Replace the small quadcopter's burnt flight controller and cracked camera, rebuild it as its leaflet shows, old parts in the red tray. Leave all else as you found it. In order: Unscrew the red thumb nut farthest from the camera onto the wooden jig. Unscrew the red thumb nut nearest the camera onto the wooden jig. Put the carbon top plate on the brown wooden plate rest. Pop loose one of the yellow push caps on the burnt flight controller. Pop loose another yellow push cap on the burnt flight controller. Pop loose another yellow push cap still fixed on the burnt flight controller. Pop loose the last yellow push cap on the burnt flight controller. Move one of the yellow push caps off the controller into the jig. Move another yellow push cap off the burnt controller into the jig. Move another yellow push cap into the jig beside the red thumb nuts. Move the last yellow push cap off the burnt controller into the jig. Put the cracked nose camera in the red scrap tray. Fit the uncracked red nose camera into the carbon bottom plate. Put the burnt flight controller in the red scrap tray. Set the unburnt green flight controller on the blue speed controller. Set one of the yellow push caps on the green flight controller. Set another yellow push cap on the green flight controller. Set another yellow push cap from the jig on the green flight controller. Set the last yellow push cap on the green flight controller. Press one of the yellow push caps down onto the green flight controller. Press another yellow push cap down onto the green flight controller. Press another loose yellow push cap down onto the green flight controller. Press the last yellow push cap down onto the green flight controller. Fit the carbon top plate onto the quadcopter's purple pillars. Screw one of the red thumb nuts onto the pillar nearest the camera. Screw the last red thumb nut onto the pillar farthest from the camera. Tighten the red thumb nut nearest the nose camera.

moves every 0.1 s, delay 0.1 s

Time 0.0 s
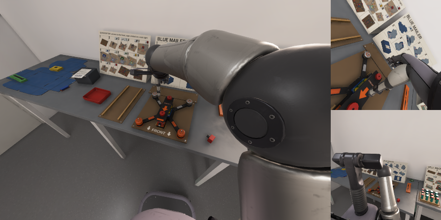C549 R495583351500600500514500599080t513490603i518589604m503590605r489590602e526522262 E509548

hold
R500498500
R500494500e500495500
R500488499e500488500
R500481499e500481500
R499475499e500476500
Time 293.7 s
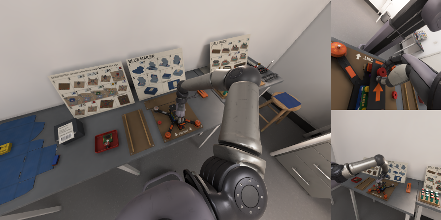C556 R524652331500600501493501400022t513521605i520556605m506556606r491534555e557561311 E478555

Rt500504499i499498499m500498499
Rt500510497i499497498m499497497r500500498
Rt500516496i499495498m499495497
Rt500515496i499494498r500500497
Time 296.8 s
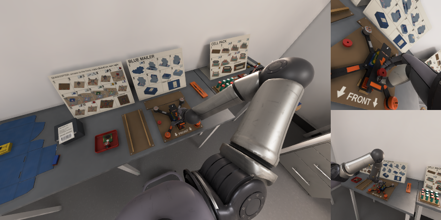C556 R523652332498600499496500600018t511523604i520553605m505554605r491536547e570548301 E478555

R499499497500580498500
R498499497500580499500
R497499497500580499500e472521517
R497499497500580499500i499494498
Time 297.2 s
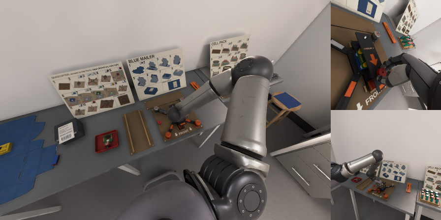C556 R524652332499600500573500568018t513523604i520554605m505554605r491536547e557553309 E478555

R497499497500580500500
R497499498500580500500
R497499498500581500500
R497499498500581500500
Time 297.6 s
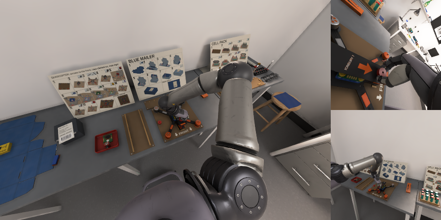C556 R524652331500600500599500489018t513523604i520553605m505554605r491536547e552559312 E478555

R497499499500579500500t502511497i499496499m500495498
R497498499500570500500t501504499i500499499m500498499
R498498499500555501500t500499500i500501500m500501500
R498498499500525501500t500498500i500502500m500502500
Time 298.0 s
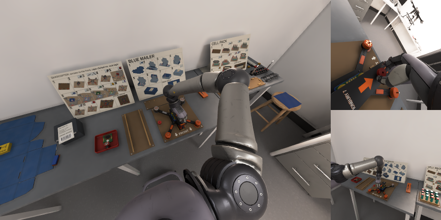C556 R524652331501600500558500418019t513522604i520554605m505554605r491536547e554565313 E478555

R498498499500493501500t500497500i500503500m500503500
R498499500500461500500t500496500i500504500m500504500
R499499500500440500500i500504500m500505500r500499504
R499500500500427500500t500499500r500497505
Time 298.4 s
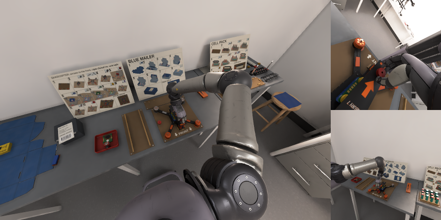C556 R523652331500600500550500413026t512519604i521557605m505557605r491536547e555565313 E478555

R499499500500422500500i499502500r500498506
R499499500500420500500r500499504
R499499500500420500500r500500503
R499499499500420500500r500500502
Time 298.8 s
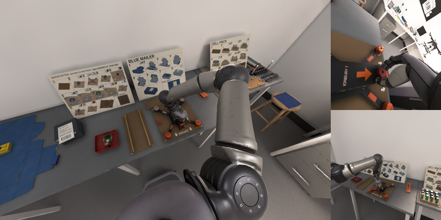C556 R524652332500600500597500475030t512518604i520560605m505561605r491534553e551560313 E478555

R498499499500420500500
R498499498500419500500r500500501e526483486
R498498498500419500500
R498498498500419500500
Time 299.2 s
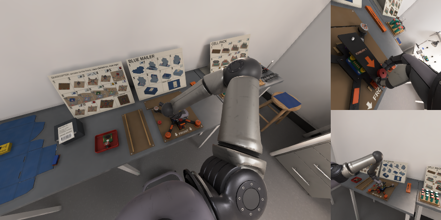C556 R524652332500600500582501558030t512518604i520561605m505561605r491534555e555554310 E478555

R497499497500420500500
R497499497501420500500e546488468
R497499497501419500500
R498499497501419500500
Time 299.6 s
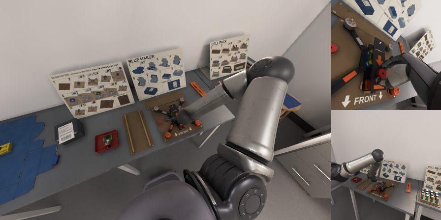C556 R523652332500600499510501600030t512518604i520561605m505561605r491534555e568549303 E478555

R499499497500419500500
R501500497500419500500
R502500498500419499500
R504500499500419499500e515527501
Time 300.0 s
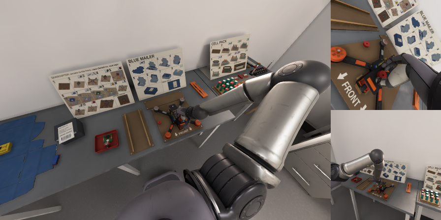C556 R522652332499600500430499571030t512518604i520561605m505561605r491534555e577548295 E478555

R504500500500420499500e503529512
R504500502500420500500e489527522
R502499502500420500500
R501499501500420500500
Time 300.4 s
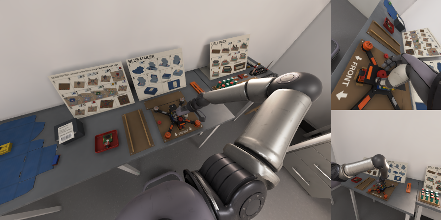C556 R523652331501600500400501493031t513517604i520561605m505561605r491534555e580556297 E478555

R499498500499420500500
R498499499499420500500
R498499499498421500500t500504500i500497500m500496500
R498499499498430500500m500495500
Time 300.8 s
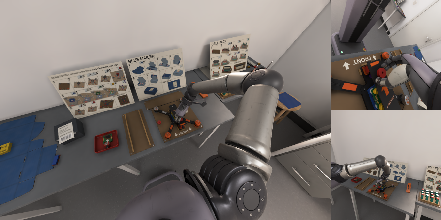C556 R524652331501600501441501420031t512517604i520561605m505561605r491534555e567560307 E478555

R499499499499443500500t500504500i500497500m500495500
R499499499499463500500t500504500i500497500m500495500
Rt500499500i500497500m500495500
Ri500497500m500495500
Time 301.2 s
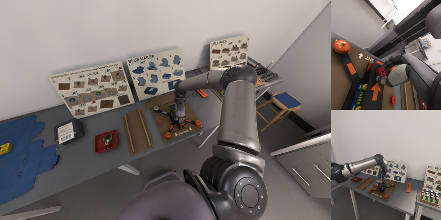C556 R524652331500600500503500400022t513521604i520557605m505555605r491534555e555561312 E478555

R500499499500497500500i500496500m500499500
hold
Rt500505500i500500499m500497499
Rt501509498i500498499m500495498r500500498
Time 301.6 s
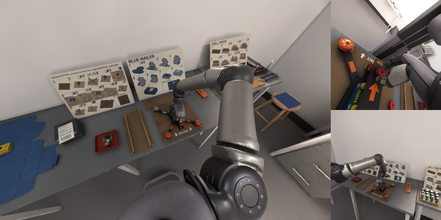C556 R524652331500600500510500401021t513520604i520555605m505553606r491534555e554561312 E478555

R499499499500502500500
R499499499500514500500t501508498i499496499m500495498r500500497
R500499499500528500500t501508498m500494498
R500499499501548500500t501509498i499495499r500500498
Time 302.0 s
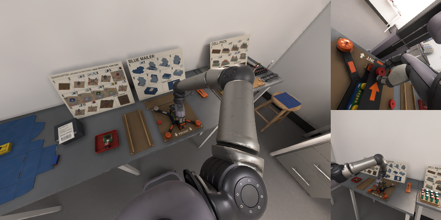C556 R524652331500600500504500400018t513522604i520555605m505552605r491534553e554561312 E478555

R500499499500563500500m500494498r500500498
R500499499500574500500t501511497m500493497r500500498
R500499499500579500500t502513497i499495499r500500498
R500499498499581500500m499492497r500501498
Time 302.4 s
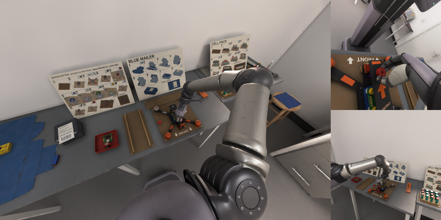C556 R524652331500600501443501418018t512522604i520554605m506552605r491534550e565560308 E478555

R499499498499581501500r500501498
R499499497499581501500i500494498r500501498
R498499497500581501500
R498499497500582501500
